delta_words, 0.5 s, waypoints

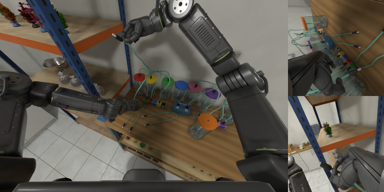R -73 132 374, -67 57 -47, -58 0 82, 0, tips 14 32 91, 16 44 93, 5 38 52, -8 36 47, -18 36 42. L -68 484 359, -10 58 81, -95 -29 8, 16, tips 14 -19 91, 14 -59 92, 5 -36 62, -8 -34 56, -18 -33 50. Base. Head 0 49. Camera 672, 0 75 66, 100 0 0

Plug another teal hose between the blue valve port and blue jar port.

R right 0 open 1t502515490i504483486m500500500r500500500l500500500 L left 2 down 4 away 4 open 1i499499500m500499500r500500500l499500499 B500500500 E501500
